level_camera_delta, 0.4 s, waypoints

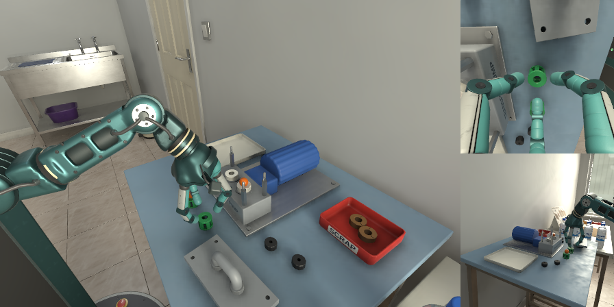R -86 377 386, 0 100 0, -100 0 1, 44, tips 0 -30 152, 26 15 152, -26 15 152. Base. Camera 435, -3 52 85, 100 6 0

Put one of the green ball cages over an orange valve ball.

R500527499500500500499t500500500i500500500m500500500 B500500500
